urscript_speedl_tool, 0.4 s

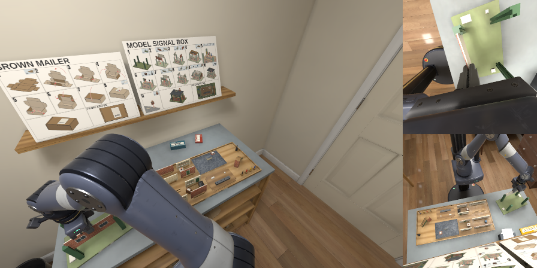R -406 608 217, 1 100 1, -65 0 76, 3. Base. Camera 755, 0 62 79, 100 0 0

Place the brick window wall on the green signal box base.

speedl(in_tool([0.001, -0.003, 0.138, 0.00, 0.00, 0.00]), a=5)
rq_move(255)
set_base([0.000, 0.000, 0.000])
